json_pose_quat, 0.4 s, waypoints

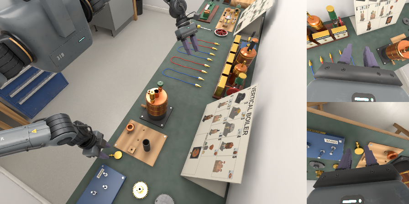R 393 -282 64, 23 11 -97, -44 90 0, 40. L 565 305 257, 61 -35 -71, -50 -87 0, 38. Base. Camera 701 -378 779, -27 50 -82, 89 45 -2
{"right": {"position": [0.393, -0.282, 0.064], "rotation": [0.128, -0.225, 0.966, 0.027], "gripper": 0.040}, "left": {"position": [0.565, 0.305, 0.257], "rotation": [0.098, 0.892, -0.240, 0.370], "gripper": 0.038}, "base": [0.000, 0.000, 0.000]}

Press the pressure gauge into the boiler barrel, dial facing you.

{"right": {"position": [0.401, -0.279, 0.016], "rotation": [0.128, -0.229, 0.965, 0.032]}, "left": {"position": [0.565, 0.306, 0.257]}}
